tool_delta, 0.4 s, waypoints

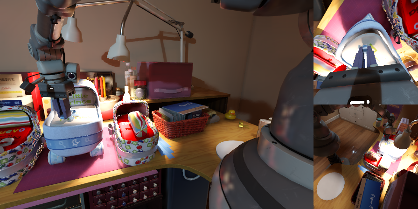R -335 186 533, 2 98 17, -99 0 11, 12. Camera 373, 1 26 97, 100 -2 0

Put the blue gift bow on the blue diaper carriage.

R498500501500500500535
